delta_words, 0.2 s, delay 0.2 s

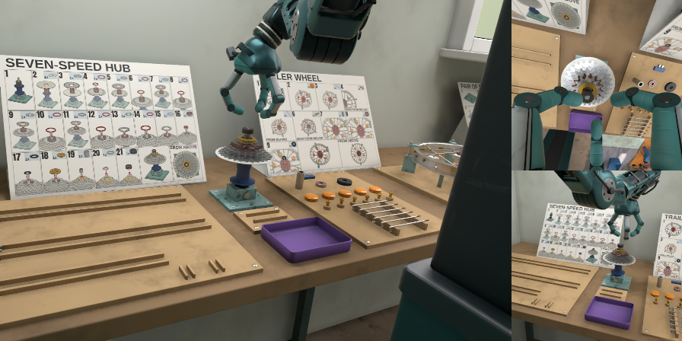R 17 180 913, 4 100 4, 98 -4 20, 45, tips 0 -31 136, 26 15 136, -26 15 136. Base. Camera 367, 4 32 95, 99 -11 0

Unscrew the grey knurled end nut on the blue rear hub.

R left 8 up 1 near 12 tipnear 2 cw 4 tipleft 2 open 1t500500500i501500500m499500500 B500500500
